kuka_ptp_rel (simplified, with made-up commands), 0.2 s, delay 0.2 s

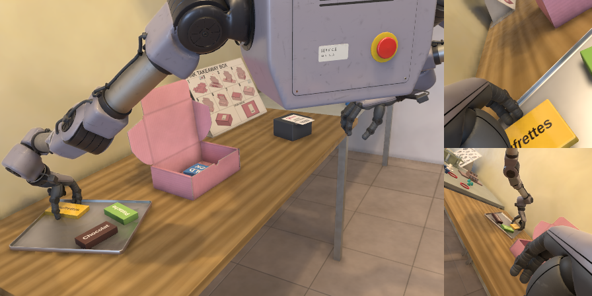R joints -32 81 135 116 -35 -69, 290 -240 982, 6 34 -94, 16 93 34, 34, tips 15 22 125, 23 71 126, 5 71 125, -13 72 122, -33 72 109. L joints 26 42 40 75 -63 -77, 469 596 799, 0 0 -100, -85 52 0, 68, tips 15 -5 125, 24 -88 125, 5 -88 125, -11 -40 66, -27 -38 60. Torso joints 518. Base. Camera -679 341 1387, 91 -18 -37, -22 -97 -6

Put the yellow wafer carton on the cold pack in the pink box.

R: GRIP(34.6)
L: GRIP(55.3)
L: SET_thumb({thumb_x 0.0, thumb_y -2.2, thumb_z 0.0})
L: SET_index({index_x -0.3, index_y 3.1, index_z 0.0})
L: SET_middle({middle_x 0.0, middle_y 3.0, middle_z 0.0})
